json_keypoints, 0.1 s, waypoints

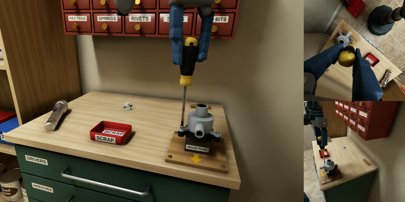R 407 -422 236, -7 -3 -100, 0 100 -3, 31. Camera 15 -307 284, 93 -13 -34, -13 -99 3
{"arm": {"points": [414.5, -418.3, 355.7, 406.5, -447.6, 236.9, 406.7, -396.7, 235.2]}}

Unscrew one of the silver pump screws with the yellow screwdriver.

{"arm": {"points": [403.2, -415.5, 353.7, 407.6, -440.8, 234.7, 388.4, -404.1, 233.4]}}
